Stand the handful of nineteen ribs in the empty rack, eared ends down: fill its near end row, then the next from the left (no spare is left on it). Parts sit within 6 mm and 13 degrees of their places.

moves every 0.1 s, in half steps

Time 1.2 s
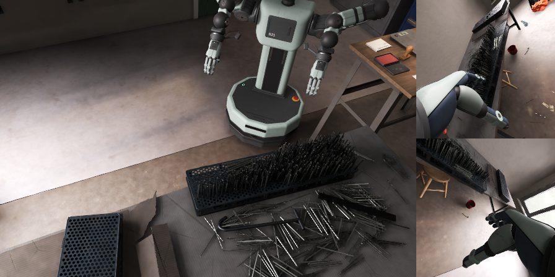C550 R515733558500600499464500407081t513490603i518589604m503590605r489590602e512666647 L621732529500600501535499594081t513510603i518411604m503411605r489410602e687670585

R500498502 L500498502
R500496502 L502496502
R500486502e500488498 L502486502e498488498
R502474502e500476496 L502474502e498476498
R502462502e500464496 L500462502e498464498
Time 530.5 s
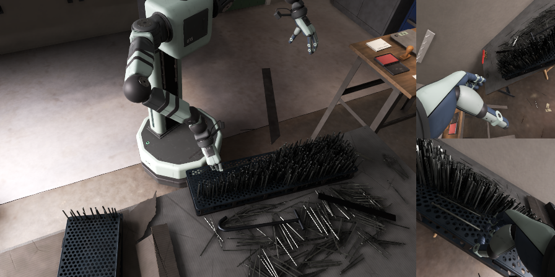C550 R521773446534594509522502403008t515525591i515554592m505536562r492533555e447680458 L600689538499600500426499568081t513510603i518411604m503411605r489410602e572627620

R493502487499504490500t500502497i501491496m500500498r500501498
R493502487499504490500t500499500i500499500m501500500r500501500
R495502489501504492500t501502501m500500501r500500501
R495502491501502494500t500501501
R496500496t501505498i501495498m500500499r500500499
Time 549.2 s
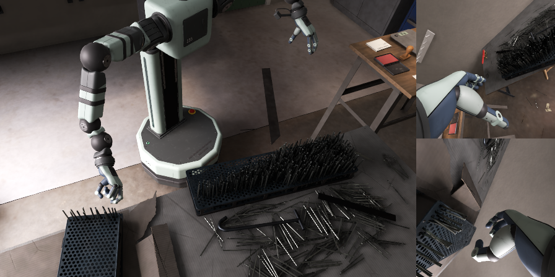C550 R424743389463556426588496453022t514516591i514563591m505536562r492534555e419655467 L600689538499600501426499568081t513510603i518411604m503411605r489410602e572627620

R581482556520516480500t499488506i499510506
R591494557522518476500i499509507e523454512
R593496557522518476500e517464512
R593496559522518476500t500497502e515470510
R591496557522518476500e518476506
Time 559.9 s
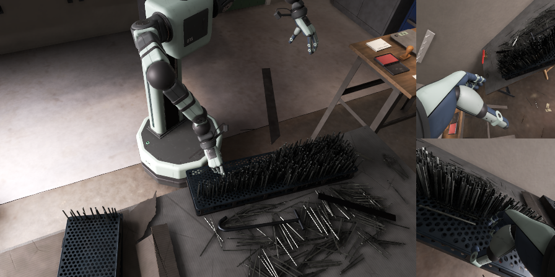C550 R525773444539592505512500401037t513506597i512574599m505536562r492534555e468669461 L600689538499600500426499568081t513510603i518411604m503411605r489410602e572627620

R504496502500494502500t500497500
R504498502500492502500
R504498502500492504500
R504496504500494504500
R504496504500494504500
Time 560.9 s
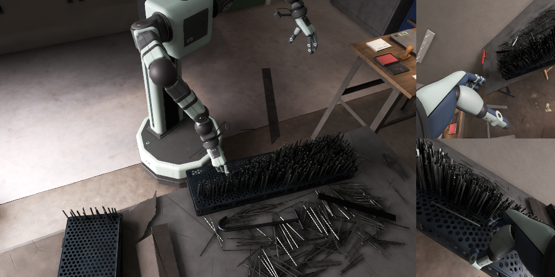C550 R527772445533594509523501403040t513503597i512575599m505536562r492534556e470666462 L600689538499600500426499568081t513510603i518411604m503411605r489410602e572627620

R504496504500494502500
R504496504500494502500
R504496502500492504500
R504496502500492504500
R504496502500494502500
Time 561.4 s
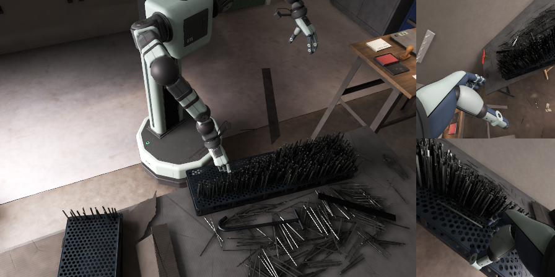C550 R529771446530595511529502404040t513503597i512575599m505536562r492534556e471665463 L600689538499600500426499568081t513510603i518411604m503411605r489410602e572627620

R504498504500494502500
R502498504500494504500
R502498502500494504500
R504496502500494502500
R504496502500494502500
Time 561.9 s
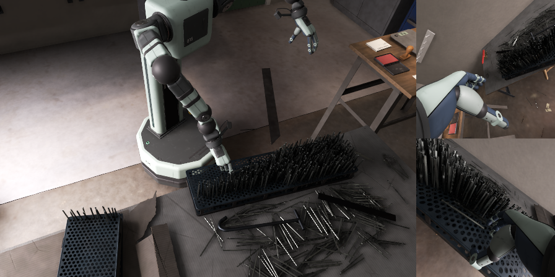C550 R530771446527596512534502406040t513503597i512575599m505536562r492534556e472664463 L600689538499600500426499568081t513510603i518411604m503411605r489410602e572627620

R504496504500494504500
R504496504500494504500
R504496504500494502500
R502500502500494502500
R502506502500494502500
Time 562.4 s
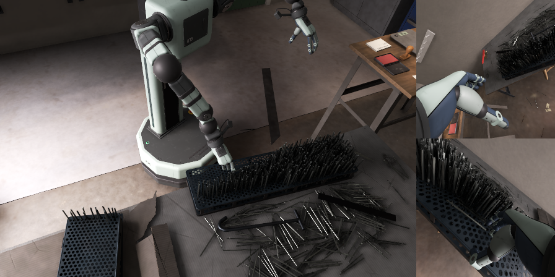C550 R531771447523596513539503408040t513503597i512575599m505536562r492534556e473663464 L600689538499600500426499568081t513510603i518411604m503411605r489410602e572627620

R500508502
R500506502
hold
hold
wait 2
R500504502
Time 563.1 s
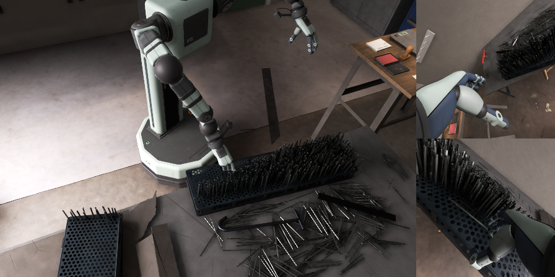C550 R531772447522596514541504409040t513503597i512575599m505536562r492534556e473664464 L600689538499600500426499568081t513510603i518411604m503411605r489410602e572627620

R500508502
R500510502
R500506504500502500500
R499502506500504500500
R497500506500504500500
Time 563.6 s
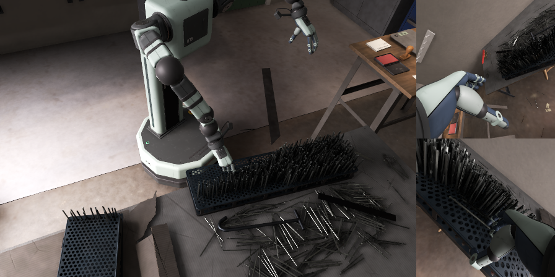C550 R531774448523596513539504408040t513503597i512576598m505536562r492534556e474666464 L600689538499600500426499568081t513510603i518411604m503411605r489410602e572627620

R497500506500504500500
R497500506500504500500
R499500508500506500500
R499500510500508500500
R497500512500510500500
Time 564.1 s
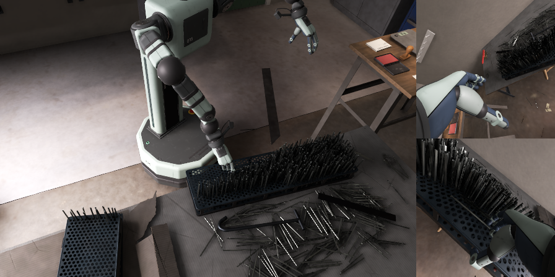C550 R531774449523596512535503406040t513503597i512576598m505536562r492534556e476666465 L600689538499600500426499568081t513510603i518411604m503411605r489410602e572627620

R497498512500510500500
R499498512500510502500
R499498512500510502500t500502498
R497492508t500505494
R494486501500504500500t500509494
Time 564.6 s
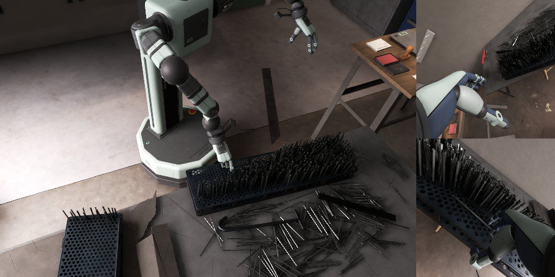C550 R531774452524597510527504404038t513505595i512576598m505536562r492534556e478666466 L600689538499600500426499568081t513510603i518411604m503411605r489410602e572627620

R493484491500502496500t501510495
R491488489501502494500t501511498
R489494487499504492500t501510499
R489498487499504492500t501510500
R489502487501504492500
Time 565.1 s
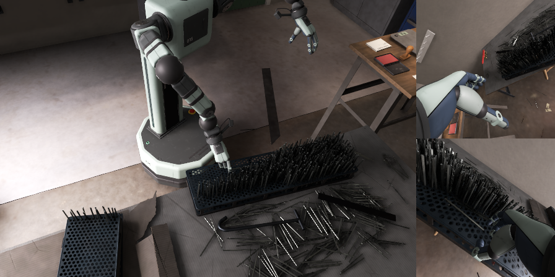C550 R529772449529595509524502403024t514520591i512576599m505536562r492534556e474665464 L600689538499600500426499568081t513510603i518411604m503411605r489410602e572627620

R491502487501504490500
R491504485501504490500
R489504485501504490500
R491502487501504490500
R491502487499504492500t499493500i500497500r500500499
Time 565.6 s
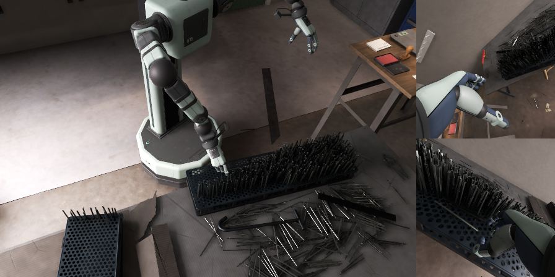C550 R527773445537593509521501402019t514524591i512576599m505536562r492534556e469667462 L600689538499600500426499568081t513510603i518411604m503411605r489410602e572627620

R491502489499504492500t499498498i501488498m500500498r500500498
R491502491501504492500t499494499i500498496m500501500r500500499
R494502495t501500500i500497493m500500501
R498500498t501503501i500498495m500500501r500500501
Rt501507501i501492497
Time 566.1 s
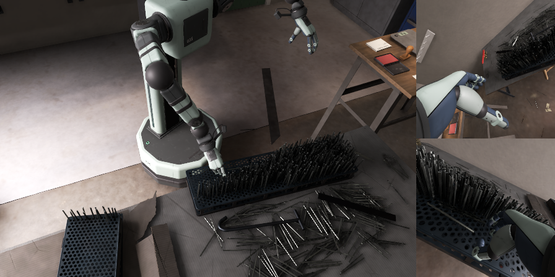C550 R526773443541591508519500402020t514520591i513569592m505537563r492534555e466669461 L600689538499600500426499568081t513510603i518411604m503411605r489410602e572627620

Ri501490499
Rt500505500i501490500
Ri501490500
Rt500497498i501496498m500500499
Rt501505496i502490495m500500497r500500498
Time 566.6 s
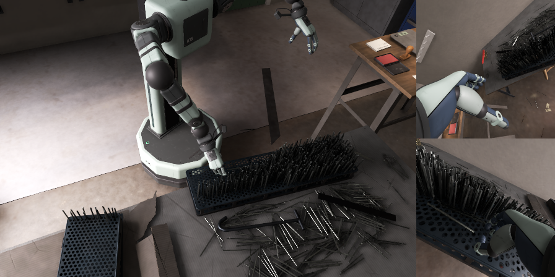C550 R526773443541591508519500402006t514527591i514555592m505537562r492534555e466669461 L600689538499600500426499568081t513510603i518411604m503411605r489410602e572627620

Rt500495500i500498500m500500501r500499500
Rt500499501i500498502m500500501r500500501
Rt500498501i500501502r500500501
R502500502t501508497i501493497m500500498r500501498
R512502503500502500500t500501500i500499500m500500501r500500499
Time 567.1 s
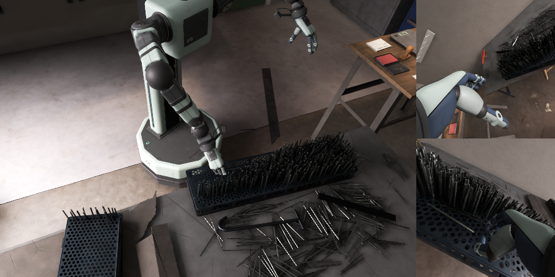C550 R526773443541591508519500402004t515527590i515551591m505536562r492534555e467669461 L600689538499600500426499568081t513510603i518411604m503411605r489410602e572627620

R523504506500506500500t500502500i500498500m499500500
R529506509500508500500t499497502i499504502m500500501r500500501
R527508509500506500500r500500501
R520508506498504500500t500499501
R510508503
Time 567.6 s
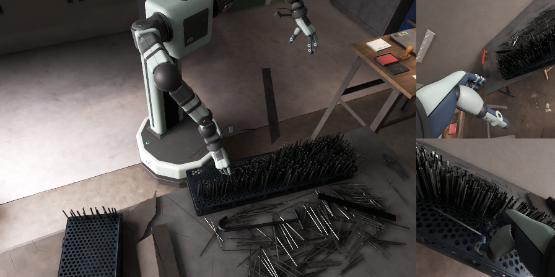C550 R533775444542591506514500401004t514527590i515552592m505536562r492534555e473672463 L600689538499600500426499568081t513510603i518411604m503411605r489410602e572627620

R504506502
hold
hold
R498498500t500502500i500498500
Rt500506500i501495500
hold
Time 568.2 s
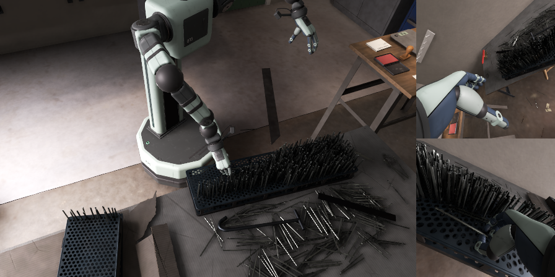C550 R533776445542591506514500401002t515529591i515550592m505536562r492534555e474673463 L600689538499600500426499568081t513510603i518411604m503411605r489410602e572627620

Ri501495500
Rt500503500i500495500
Rt500503500i500495500
Rt500498500i500499500
Rt501501498i501498498m500500499r500500499
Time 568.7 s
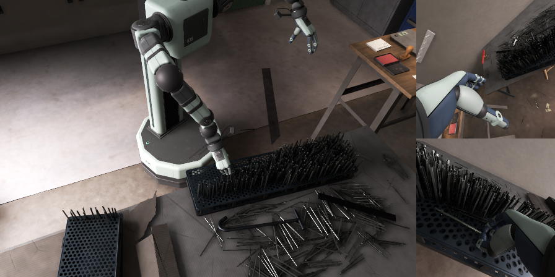C550 R533776444542591505514500401000t514533591i516545593m505536562r492534555e474673463 L600689538499600500426499568081t513510603i518411604m503411605r489410602e572627620

Rt501502497i501497497m500500497r500500497
Rt500504498i500496498
Rm500500497
Rm500500497r500500498
R500490502499500508500t500503499i500497499
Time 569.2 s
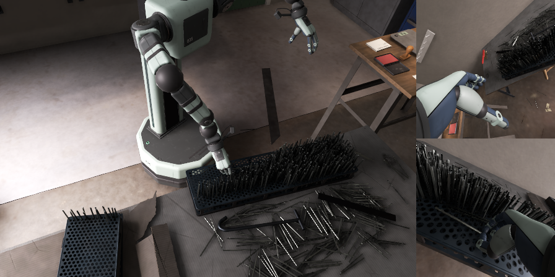C550 R533776444542591506514500401000t515532591i516545592m506536558r492534552e474673463 L600689538499600500426499568081t513510603i518411604m503411605r489410602e572627620

R500482500496500516500r500501498e514490505
R504472498492496521500
R506468497488492525500
R511466493483486527500
R513468489479482526500
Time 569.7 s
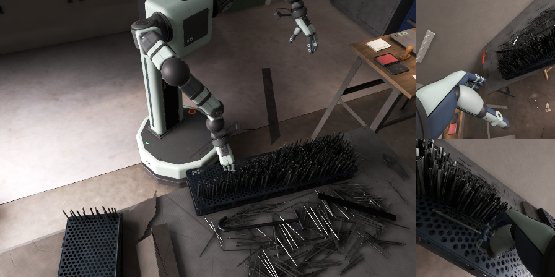C550 R534770443524597500519495402000t514532591i516545592m506536557r492535550e479667466 L600689538499600500426499568081t513510603i518411604m503411605r489410602e572627620

R513470487479480526500
R513470489479480526500
R515470491479480526500
R519470494479480526500
R520472496479480526500
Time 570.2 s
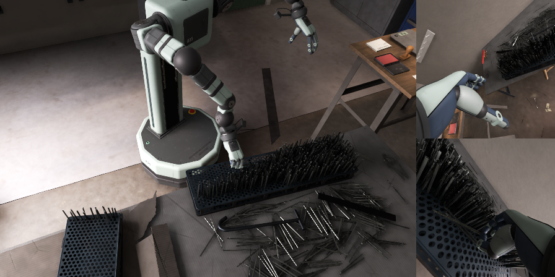C550 R538763440502599484539485409000t514532591i516545592m506536557r492535550e489662473 L600689538499600500426499568081t513510603i518411604m503411605r489410602e572627620

R520472498479480526500
R520474500479480526500
R522474500480480524500
R524476502480480524500
R526476503479480526500
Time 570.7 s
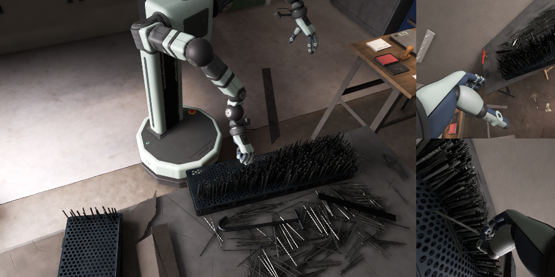C550 R544756439484592465559480422000t514532591i516545592m506536557r492535550e498659482 L600689538499600500426499568081t513510603i518411604m503411605r489410602e572627620

R525478507479480526500
R525478509482480524500
R520472506482480524500
R508458503480480524500
R484434496482484520500
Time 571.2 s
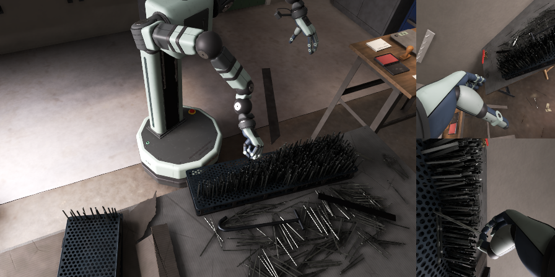C550 R549748440472579446576484437000t514532591i516545592m506536557r492535550e505658491 L600689538499600500426499568081t513510603i518411604m503411605r489410602e572627620

R461416490486486519500e472430501
R439410482488488515500
R428420477491490513500
R417440468493492509500
R408462459495496508500
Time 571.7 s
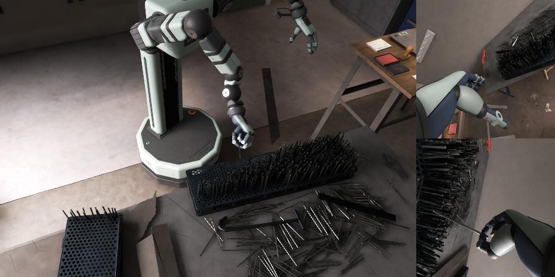C550 R534728435469569435584488448000t514532591i516545592m506536557r492535550e494639490 L600689538499600500427499568081t513510603i518411604m503411605r489410602e572627620

R400482454498498504500
R398492452498498502500
R398496452498498502500
R398498454
R400498454500498502500e411488463
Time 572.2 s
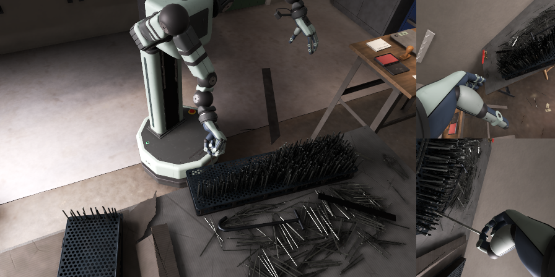C550 R508725422468566432586490449000t514532591i516545592m506536557r492535550e476631481 L600689538499600500426499568081t513510603i518411604m503411605r489410602e572627620

R400498454e405490467
R400498452500498502500
R400496452498498502500
R400496454
R402496454
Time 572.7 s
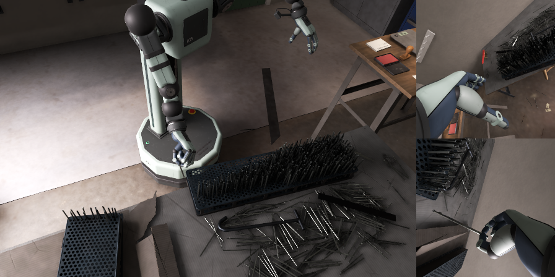C550 R482724409468565431586491451000t514532591i516545592m506536557r492535550e452629475 L600689538499600500426499568081t513510603i518411604m503411605r489410602e572627620

R402496452498498502500
R402496452
R400496452498496502500
R400496452
R400496452498498502500e447524491
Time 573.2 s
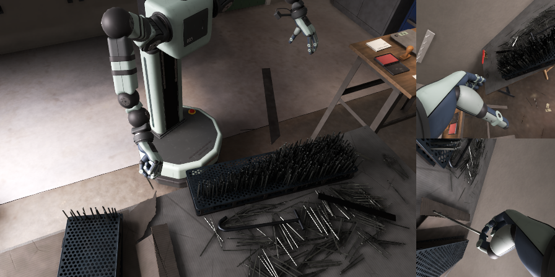C550 R456724397468564430588492452000t514532591i516545592m506536557r492535550e436632474 L600689538499600500426499568081t513510603i518411604m503411605r489410602e572627620

R402496452e449528491
R402496454498498502500
R400496454
R400496452496498502500
R402498454
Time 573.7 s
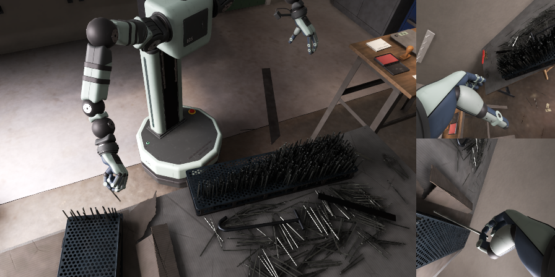C550 R429723384468562428588493454000t514532591i516545592m506536557r492535550e424640471 L600689538499600500426499568081t513510603i518411604m503411605r489410602e572627620

R412498459
R427496467498500502500
R452496479
R471496489
R484496494
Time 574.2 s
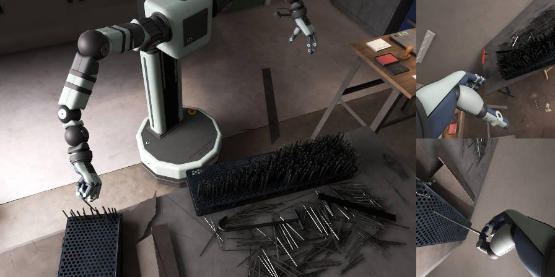C550 R413723376468561427589493455000t514532591i516545592m506536557r492535550e417649470 L600689538499600500426499568081t513510603i518411604m503411605r489410602e572627620

R490496497e488508503
hold
hold
hold
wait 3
R502496504
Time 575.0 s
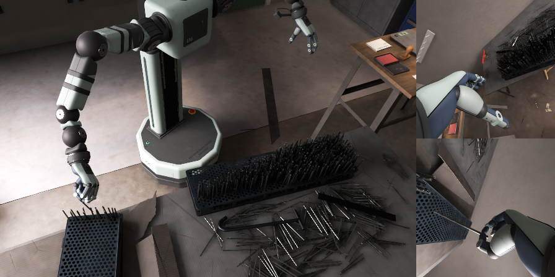C550 R412723375467561427589493454000t514532591i516545592m506536557r492535550e416650470 L600689538499600500426499568081t513510603i518411604m503411605r489410602e572627620

hold
hold
hold
R500506504
R502516504
R504528504498500500500
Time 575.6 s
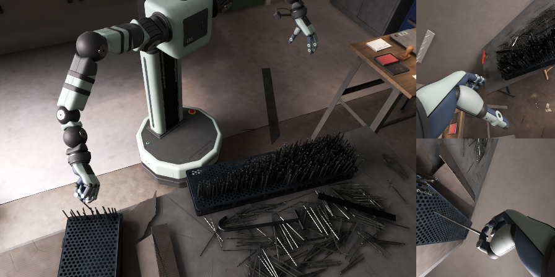C550 R412724376467561427589493454000t514532591i516545592m506536557r492535550e415650470 L600689538499600500426499568081t513510603i518411604m503411605r489410602e572627620

R504534504496500500500
R505538507
R505538507496500500500
R505534509
R503530508
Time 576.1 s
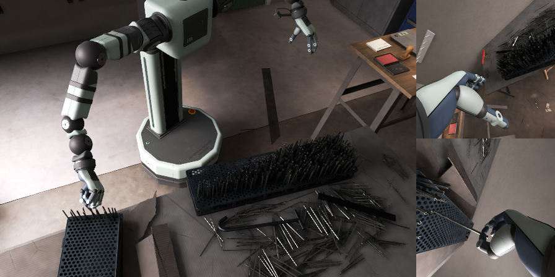C550 R413734376467559426589492454000t514532591i516545592m506536557r492535550e413657468 L600689538499600500426499568081t513510603i518411604m503411605r489410602e572627620

R505526511
R505526511
R505526513
R503522510
R501516508
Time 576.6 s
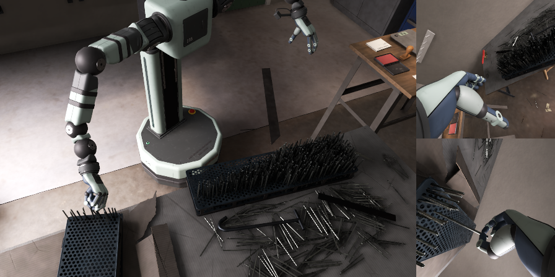C550 R414742378467558426589492454000t514532591i516545592m506536557r492535550e412662468 L600689538499600500426499568081t513510603i518411604m503411605r489410602e572627620

R501512508
R501504506498498500500
R502500504
hold
hold
hold
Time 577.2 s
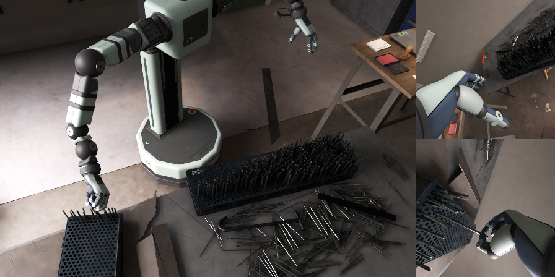C550 R415744379468558425589491455000t514532591i516545592m506536557r492535550e411664468 L600689538499600500426499568081t513510603i518411604m503411605r489410602e572627620

R497500506502500500500
R495502508
R497502506502500502500
R498504504
R500506502
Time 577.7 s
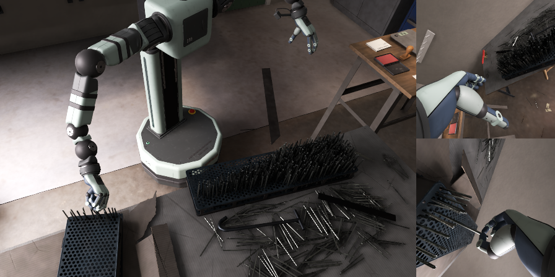C550 R414745380467559426589493455000t514532591i516545592m506536557r492535550e412664468 L600689538499600500426499568081t513510603i518411604m503411605r489410602e572627620

R500510502
R500508502
R500506502
hold
hold
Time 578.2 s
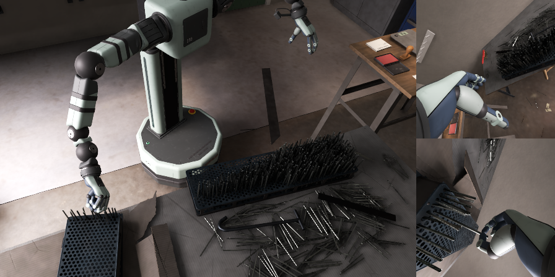C550 R414747380467559426589493455000t514532591i516545592m506536557r492535550e411666468 L600689538499600500426499568081t513510603i518411604m503411605r489410602e572627620

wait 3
R502498504
hold
R502498504498500502500
R502498504
R503498506498500502500
